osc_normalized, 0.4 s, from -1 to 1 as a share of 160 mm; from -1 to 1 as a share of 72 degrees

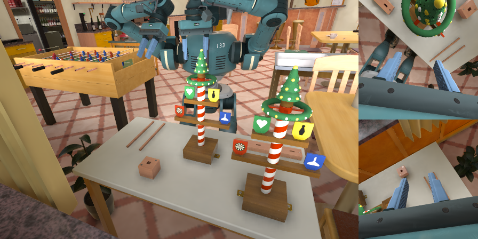R 411 -225 406, 56 -31 -77, -49 -87 0, 40. L 393 -30 397, 0 0 -100, 35 -94 0, 64. Base. Camera 1142 64 550, -85 -19 -49, -19 98 -5

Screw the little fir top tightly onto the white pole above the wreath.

done
